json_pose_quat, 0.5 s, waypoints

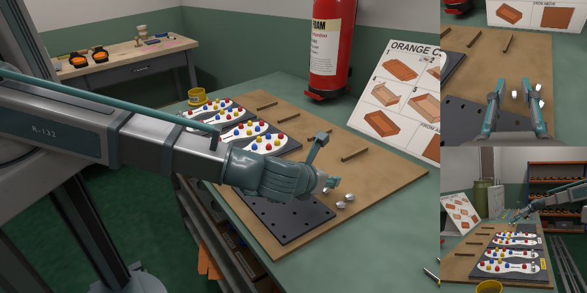R 668 357 61, 27 80 -54, 95 -33 -1, 32. Base. Camera 740 -208 525, -46 70 -54, 87 47 -12
{"arm": {"position": [0.668, 0.357, 0.061], "rotation": [0.282, -0.715, -0.507, -0.390], "gripper": 0.032}, "base": [0.000, 0.000, 0.000]}

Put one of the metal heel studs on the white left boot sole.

{"arm": {"position": [0.666, 0.352, 0.060], "rotation": [0.294, -0.704, -0.491, -0.420]}}
